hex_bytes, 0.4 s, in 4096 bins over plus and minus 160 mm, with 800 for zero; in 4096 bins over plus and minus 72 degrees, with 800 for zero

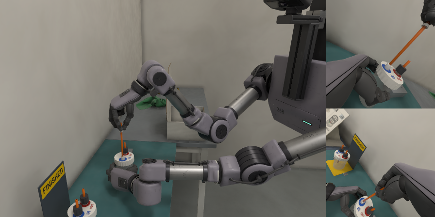R -145 343 770, -7 100 3, -96 -6 -27, 0, tips 14 40 124, 21 50 125, 5 54 125, -12 42 58, -28 40 52. L -146 521 793, 0 27 96, 100 0 0, 56, tips 15 -13 124, 24 -84 126, 5 -85 125, -14 -84 122, -34 -77 109. Base. Camera 594, 0 33 94, 100 0 0

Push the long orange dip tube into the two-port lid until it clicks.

80F7D7B3C800800800FFF8008008008008008008008008008008008008008008008008008008008008009288008008008008008008008008008008007F4800800800800800800
